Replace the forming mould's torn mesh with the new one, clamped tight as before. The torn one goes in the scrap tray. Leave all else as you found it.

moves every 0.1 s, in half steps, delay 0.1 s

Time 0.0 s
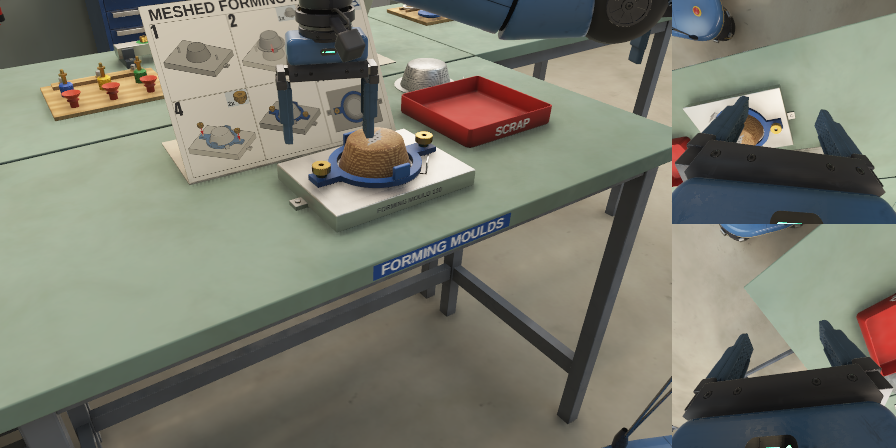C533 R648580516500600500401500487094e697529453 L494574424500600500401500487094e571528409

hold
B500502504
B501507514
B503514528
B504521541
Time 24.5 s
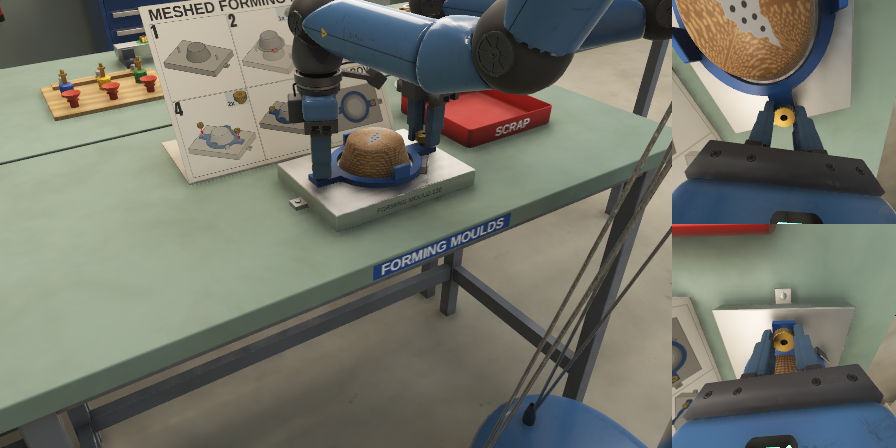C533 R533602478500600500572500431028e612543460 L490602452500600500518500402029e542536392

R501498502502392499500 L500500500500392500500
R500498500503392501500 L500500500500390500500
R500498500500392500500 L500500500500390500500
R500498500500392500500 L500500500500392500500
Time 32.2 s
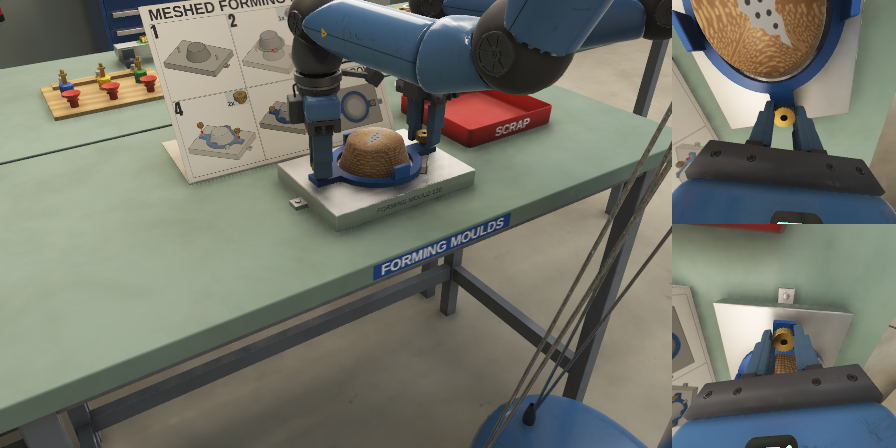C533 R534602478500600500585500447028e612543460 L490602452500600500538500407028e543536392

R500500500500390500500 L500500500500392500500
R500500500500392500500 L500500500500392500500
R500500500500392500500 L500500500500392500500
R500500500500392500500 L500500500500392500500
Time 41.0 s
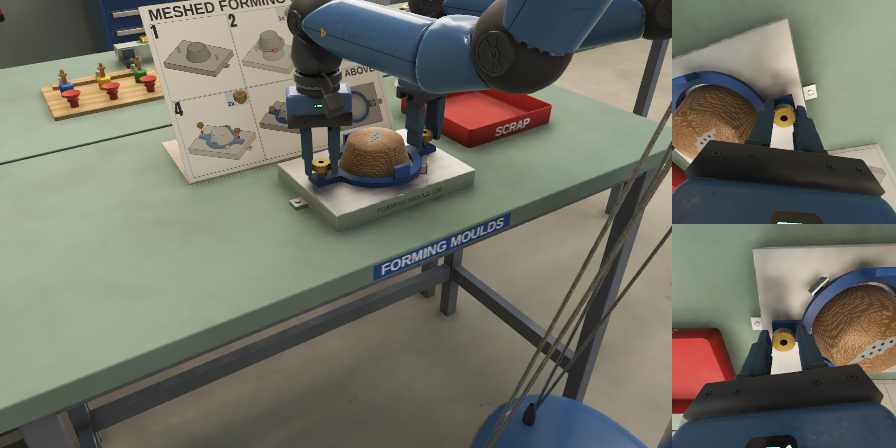C533 R533602478500600500426500433029e611543460 L490602452500600500401500488029e542536392

R500498500500406500500 L500498500500406500500
R500498500500392500500 L500498500500392500500
R500498500500388500500 L500498500500388500500
R500498500500386500500 L500498500500388500500
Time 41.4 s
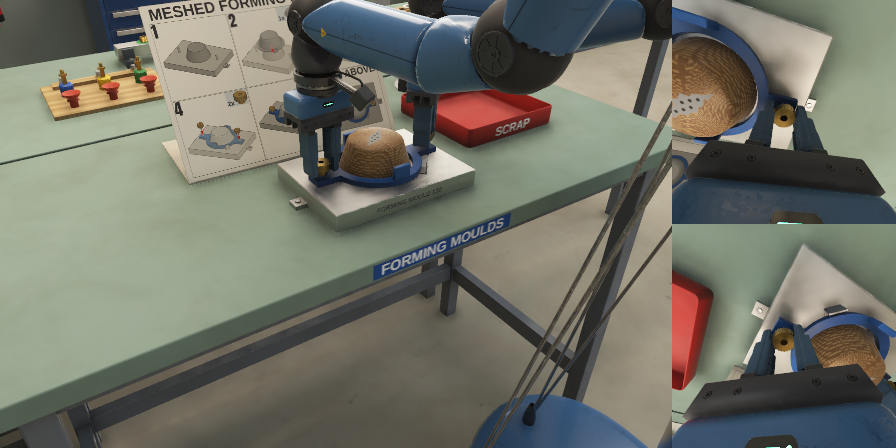C533 R533602478500600500488500401029e612543460 L490602452500600500432500426029e542536392

R500498500500388500500 L500498500500388500500
R500498500500390500500 L500498500500388500500
R500498500500388500500 L500498500500388500500
R500498500500386500500 L500498500500388500500
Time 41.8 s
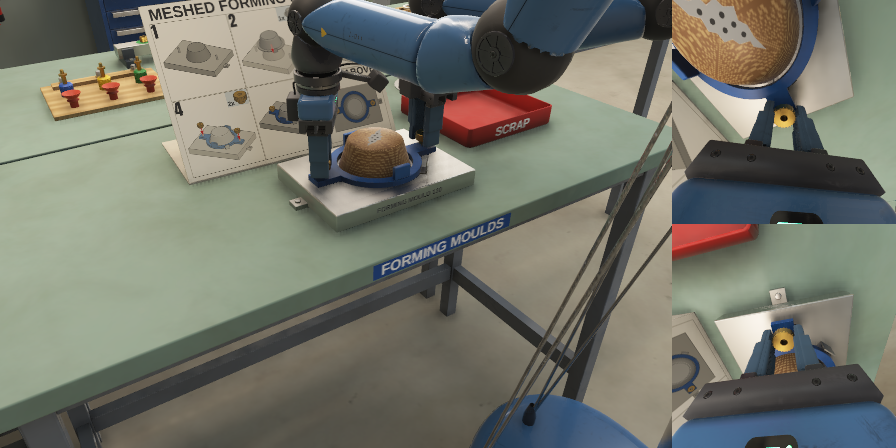C533 R533601478500600500559500419029e612543460 L490602452500600500501500400029e542536392

R500498500500388500500 L500500500500388500500
R500500500500388500500 L500500500500388500500
R500500500500388500500 L500498500500388500500
R500496500500390500500 L500496500500388500500
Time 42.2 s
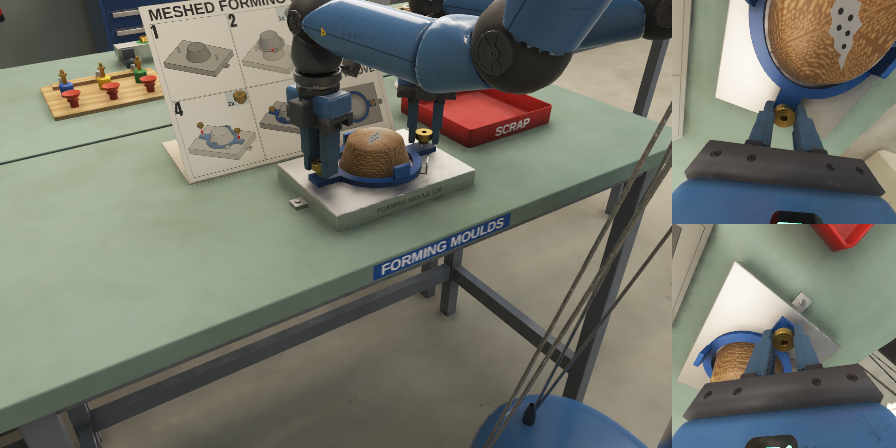C533 R533601478500600500600500494029e612543460 L490601452500600500577500437029e542535393

R500496500500388500500 L500496500500388500500
R500496500500388500500 L500496500500388500500
R500496500500396500500 L500496500501396502500
R500496500500436500500 L500496500501436502500
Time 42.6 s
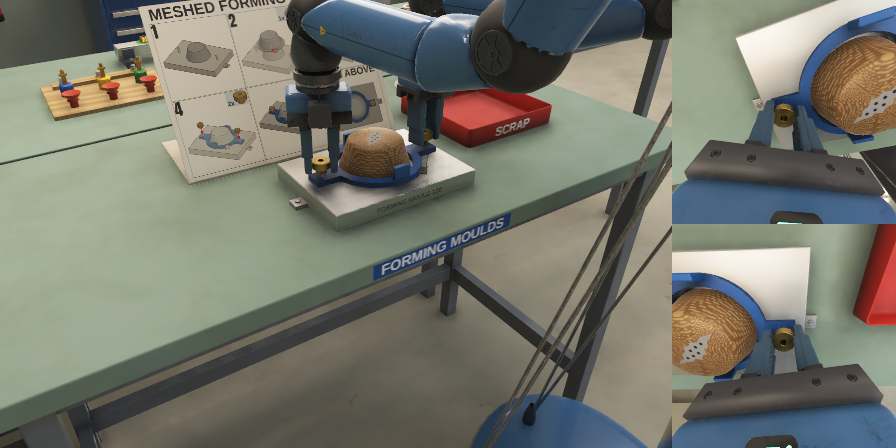C533 R533601478500600500562500578029e611542460 L490601452500600500596500528029e542536392

hold
hold
hold
R499488503 L499488503
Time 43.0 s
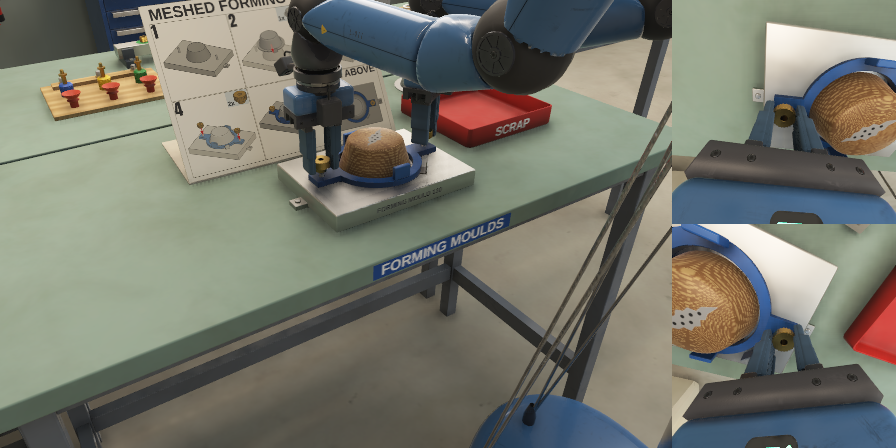C533 R533600478500600500547500588029e611542460 L490600452500600500589500545029e543536392

R499478509 L496478506
R491482524501506502500 L483482520
R485494538500510500500 L474494531
R481500546500512500500 L470498537
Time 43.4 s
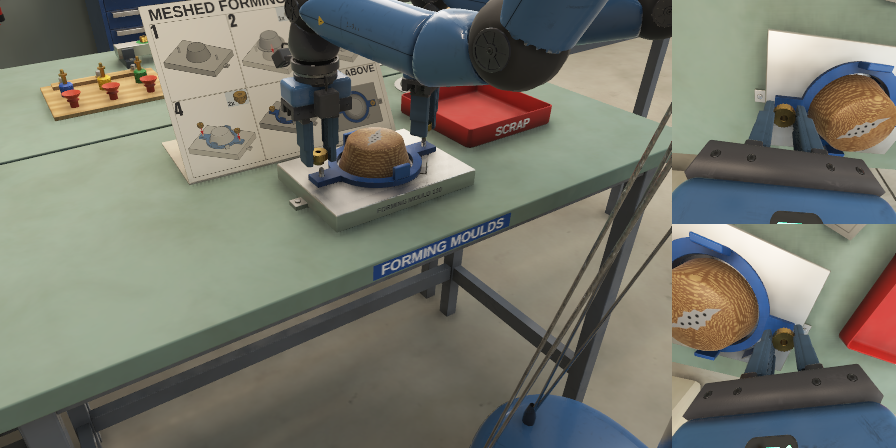C533 R532597482500600500550500587029e609542462 L487597455500600500590500545029e539533396

R481504546500512500500 L470502537
R485514538500510500500 L472514532
R491524530500508500500 L479526526
R495528516 L488528514
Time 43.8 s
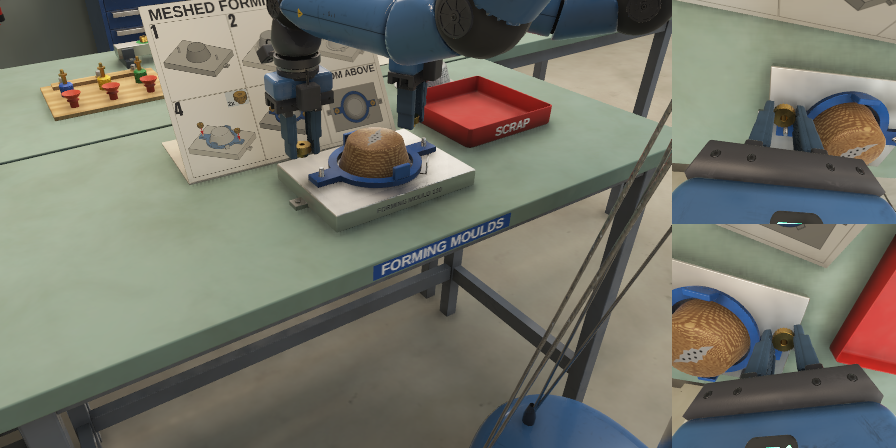C533 R529599490500600499556500583029e604541464 L481599462500600500590500544029e534528403

R499528504 L496524506
R500520500 L500518500
R500512500 L499512498
L501506497
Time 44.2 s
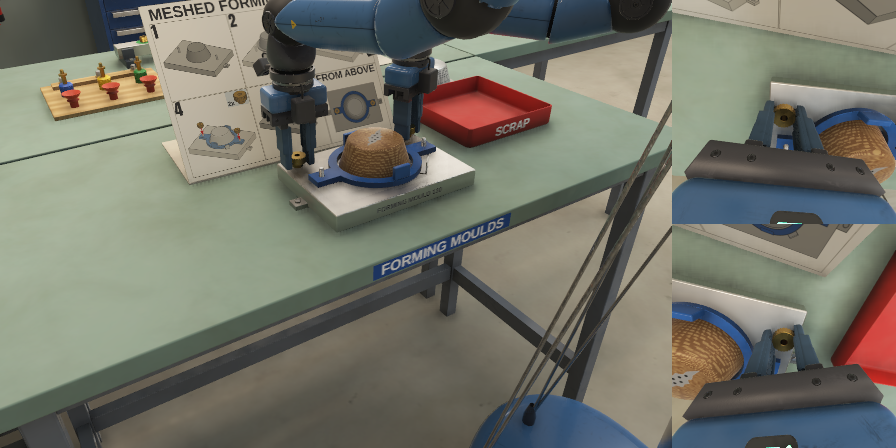C533 R528605493500600500557500582029e603541465 L480605464500600500590500544029e531525406

hold
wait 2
R500502500500500500510 L500500500500500500510
R500502500500500500508 L500500500500500500508
hold
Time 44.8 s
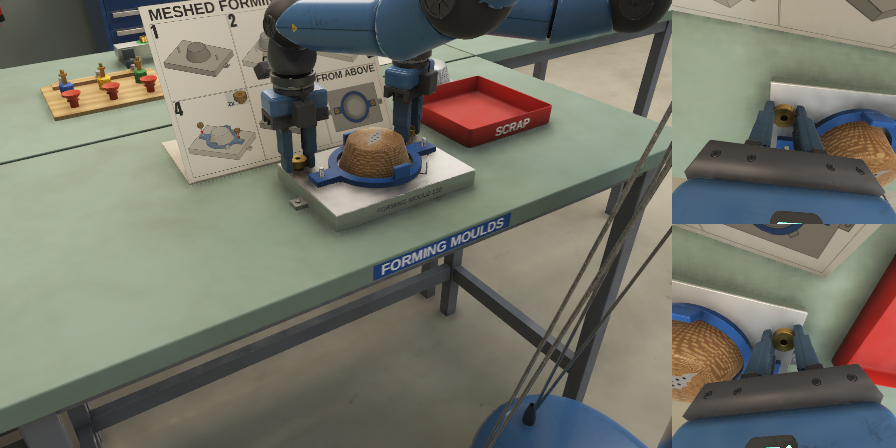C533 R528606493500600500557500582029e603541465 L480606464500600500590500544029e531525406

hold
hold
hold
R502484499 L500488500
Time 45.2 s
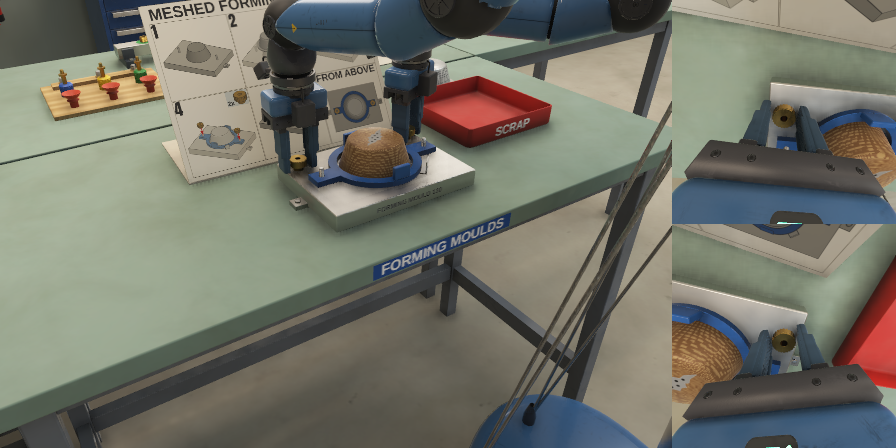C533 R528606493500600500557500582037e603541465 L480606464500600500590500544037e531525406

R502456499 L500468500
R515434500500518500500 L505450503500512500500
R542424501500546500500 L513436508500534500500
R570440503500572500500 L522442516499556498500
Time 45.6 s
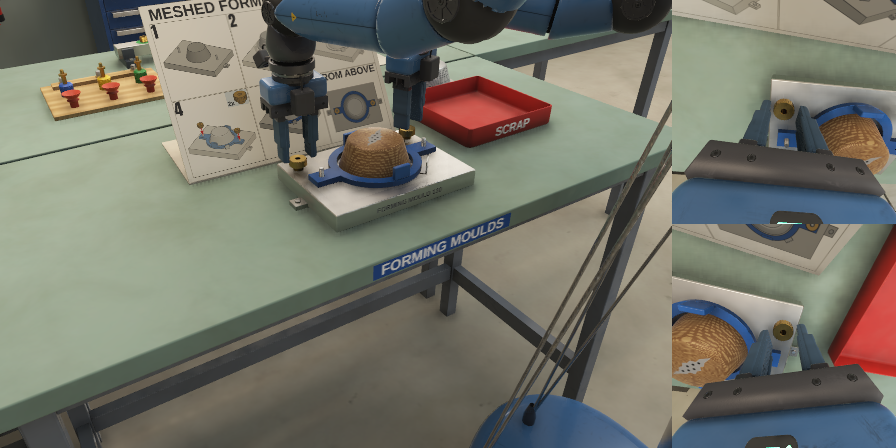C533 R530595493499600500566501575037e607542464 L480598465500600500593500538037e533527404

R589472503499592498500 L530466522499572498500
R595494503499600498500 L533484525500582500500
R592500504499598498500 L533494525500586500500
R577500503499582498500 L528498522500578500500
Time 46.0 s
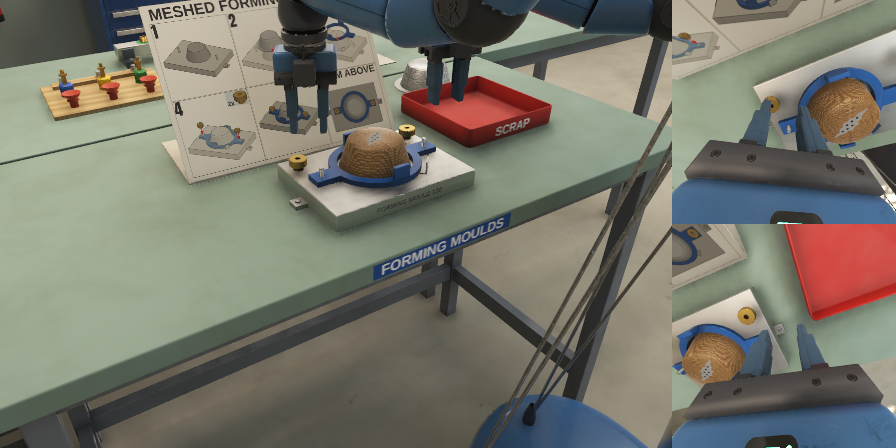C533 R549589493499600500599501516037e622543457 L487591469500600500598500482037e536527406

R555500501499560498500 L522500516500560500500
R532500500502536499500 L514500510500538500500
R513500500502514499500 L505500503500516500500
L500500500
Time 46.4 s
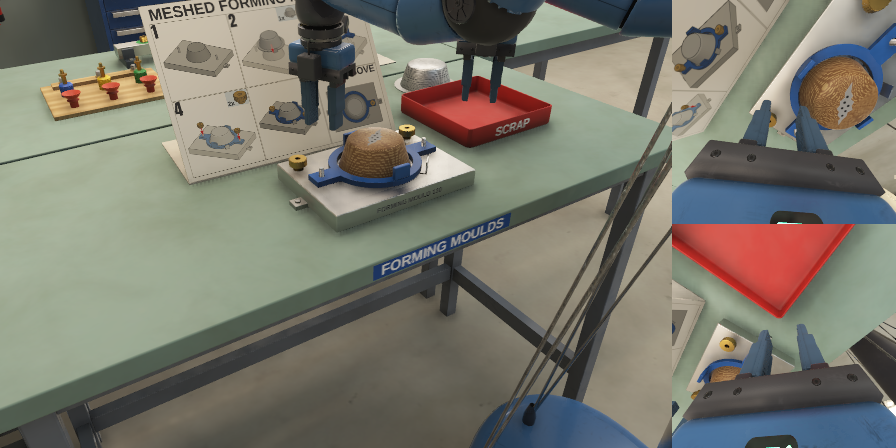C533 R560589494499600500597501477037e628543454 L491591472500600500584500446037e537527407

hold
hold
R500500500500500500487 L511498509500512500478
L525498519500526500500
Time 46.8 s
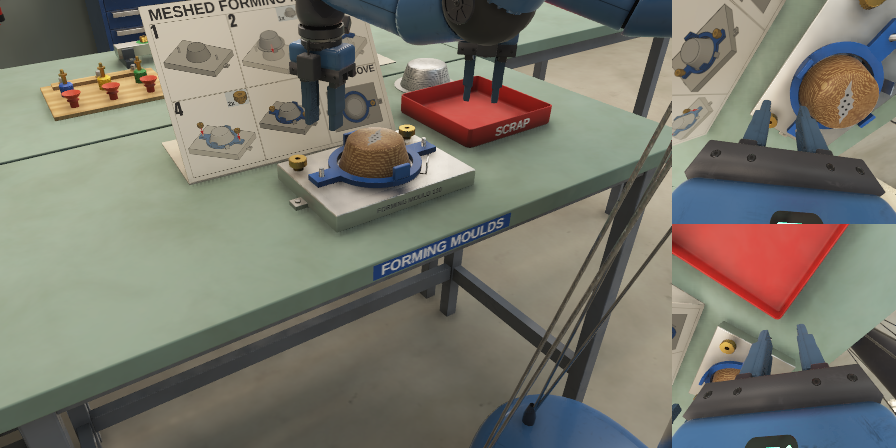C533 R560589494500600500597500476037e629543454 L491591473500600500583500444037e537527407

L533500525500538500500
L536502528500544500500
L538508528500542500500
L533516523500536500500
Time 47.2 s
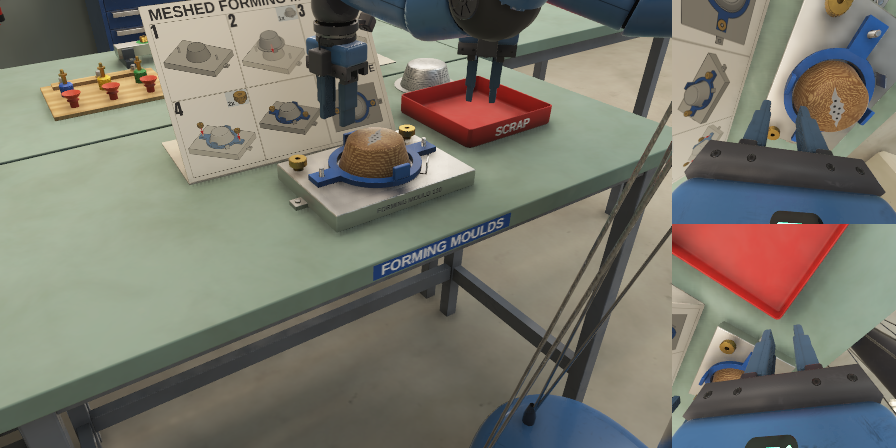C533 R560589494500600500597500476024e629543454 L498591478500600500565500424037e539527410

L519528513500522500500
L506536504
L500532500
L500524500
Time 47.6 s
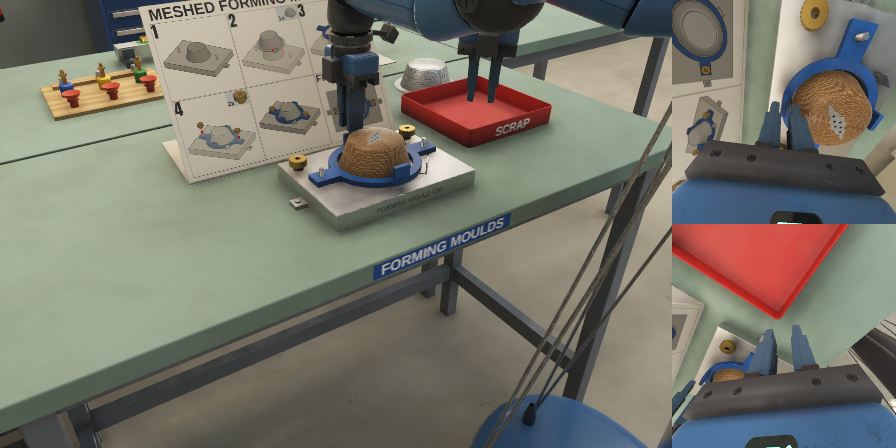C533 R560589494500600500597500476024e629543454 L502597481500600499551500414015e540526412

L500522500
L500518500
L500510500
hold
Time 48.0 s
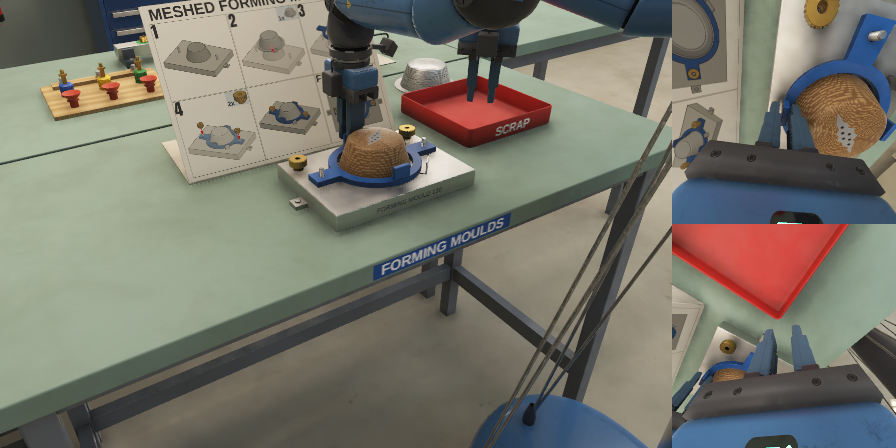C533 R560589494500600500597500476024e629543454 L502602481500600500551500414015e540525413

hold
L499500498500500500485
hold
hold
L502500499
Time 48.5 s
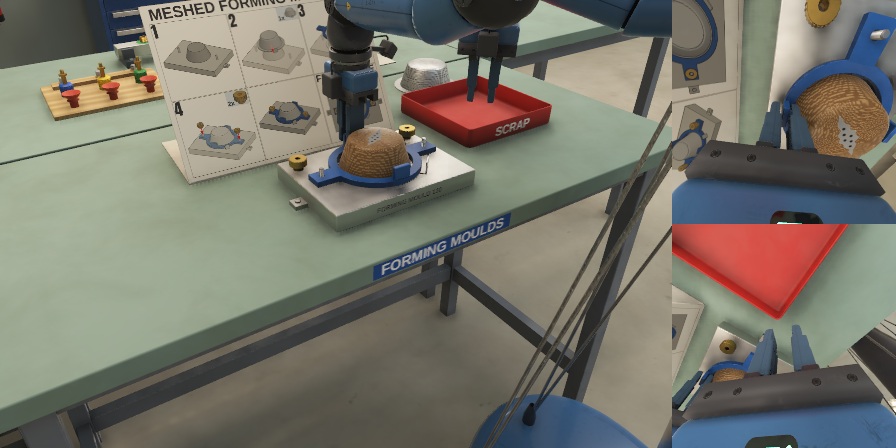C533 R560589494500600500597500476024e629543454 L502602481500600500551500414008e540525413

hold
hold
L500496500
L500482500
L500464500
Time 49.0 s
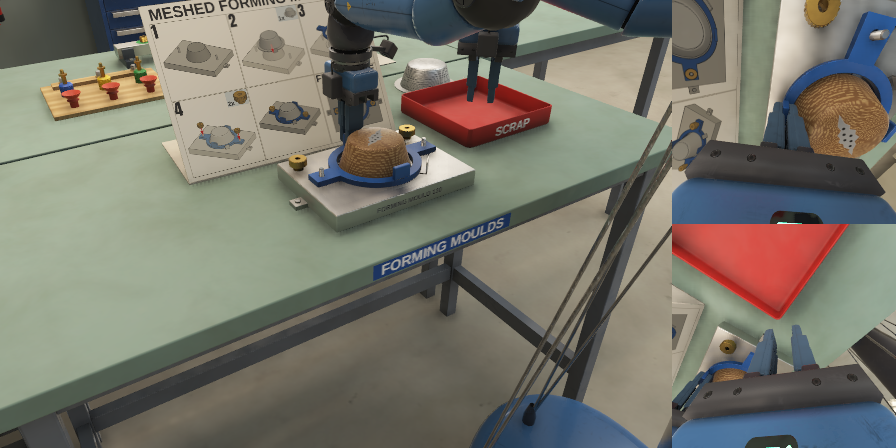C533 R560590494500600500597500476024e629543454 L502601481499600500551500414007e540525413

L497442499
R499500498 L490430495
R493500490 L465442477
R483498478 L440466463499500498500
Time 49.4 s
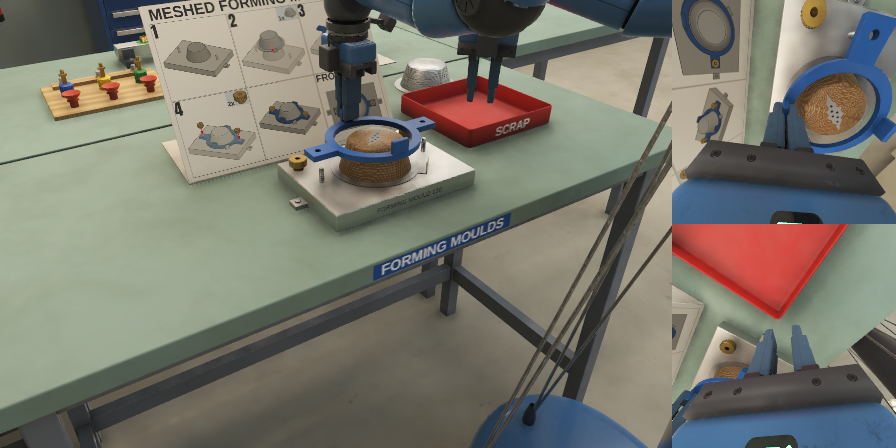C533 R560590494500600500597500476024e629543454 L500589480499600500551501414007e541527411

R475498468 L425486455
R468500460 L420496452
R461500450 L420498452
R454500443 L422496454
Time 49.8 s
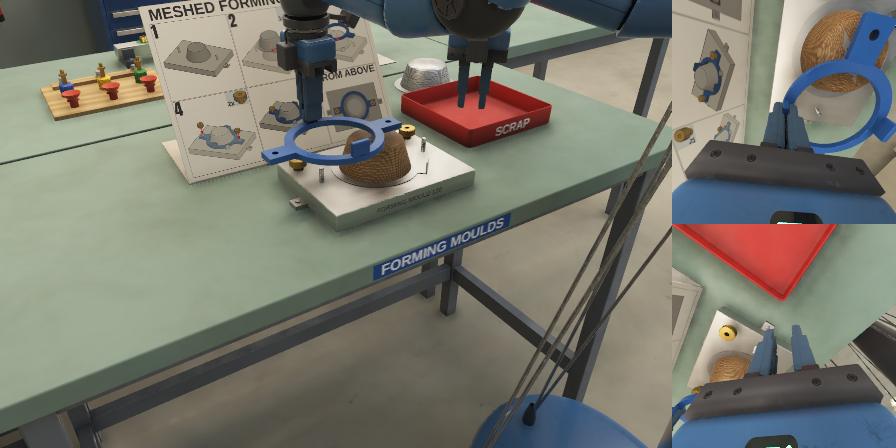C533 R553590486500600500597500476024e627543455 L483587470500600501551500414007e534526407

R451500440 L424496453
R451498438 L423498451
R451498438 L422498454
R451500438 L426498454
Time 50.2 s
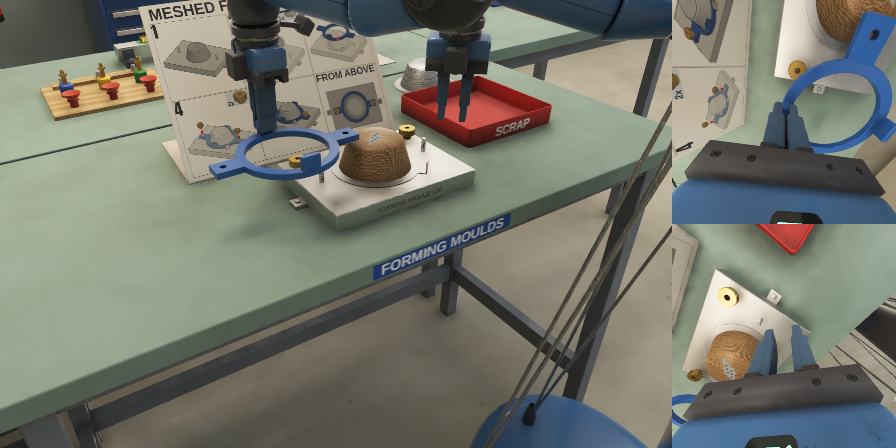C533 R542589472500600501597500476024e621543458 L466587460500600501551501414007e525523405

R454508443 L435498460
R461516452 L447498467
R478524471 L461496477
R494526489 L474494483
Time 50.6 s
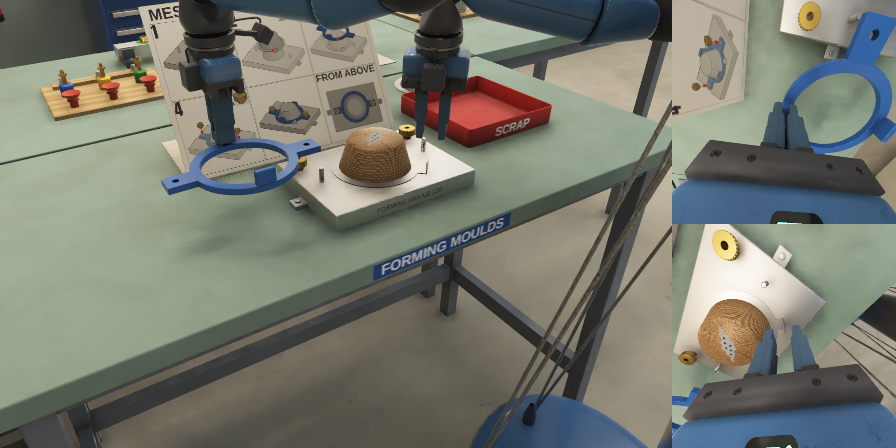C533 R533593460500600501597500476024e613543458 L451587451500600501551500414007e515517403

R499516498 L489496491
R502504499
hold
hold
